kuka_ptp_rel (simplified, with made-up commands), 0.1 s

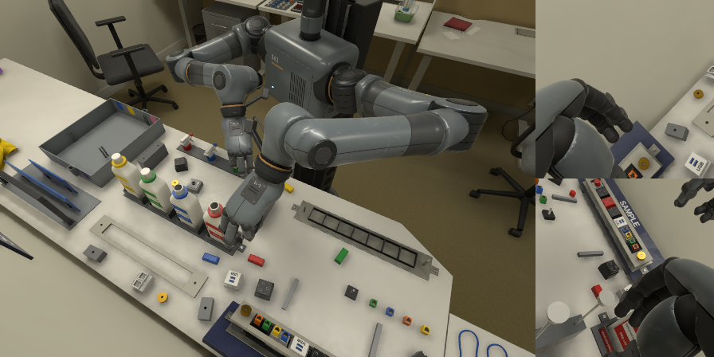R joints 76 29 -58 121 63 -78 43, 421 161 232, 0 0 -100, 51 86 0, 37, tips 17 20 124, 26 73 125, 6 73 124, -13 41 66. L joints 81 104 -63 101 -89 71 -149, 548 357 314, -1 0 -100, -98 -19 1, 54, tips 17 -11 124, 27 -82 125, 6 -82 125, -13 -40 67. Torso joints 575. Base. Camera 668 582 794, -37 -48 -79, -79 62 0

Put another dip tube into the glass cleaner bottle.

R: PTP_REL {A1 0.75, A2 -1.71, A3 -0.81, A4 0.28, A5 -0.94, A6 -0.60, A7 2.14}
R: GRIP(36.9)
L: PTP_REL {A1 0.03, A2 -0.06, A3 0.01, A4 0.01, A5 -0.05, A6 0.06, A7 0.06}
L: GRIP(54.6)
